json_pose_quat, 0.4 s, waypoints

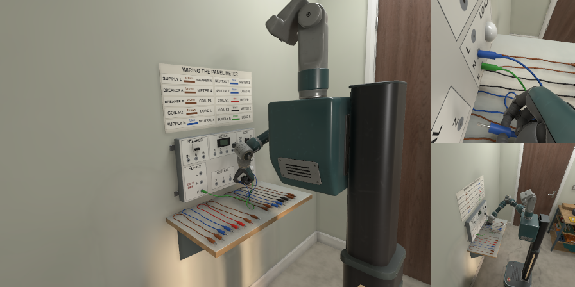R 557 -213 83, 52 25 -82, -14 -92 -37, 0, tips 17 36 106, 19 57 108, 7 45 63, -10 43 56, -22 42 50. Base. Camera -235 580 474, 76 -63 -15, -64 -76 -6
{"arm": {"position": [0.557, -0.213, 0.083], "rotation": [0.163, -0.946, 0.117, -0.254], "gripper": 0.000, "thumb": [0.017, 0.036, 0.106], "index": [0.019, 0.057, 0.108], "middle": [0.007, 0.045, 0.063], "ring": [-0.010, 0.043, 0.056], "little": [-0.022, 0.042, 0.050]}, "base": [0.000, 0.000, 0.000]}

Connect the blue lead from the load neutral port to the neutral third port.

{"arm": {"position": [0.568, -0.212, 0.077], "rotation": [0.174, -0.947, 0.074, -0.258], "thumb": [0.020, 0.047, 0.100], "index": [0.021, 0.045, 0.101], "middle": [0.007, 0.045, 0.062], "ring": [-0.010, 0.043, 0.055], "little": [-0.021, 0.041, 0.051]}}
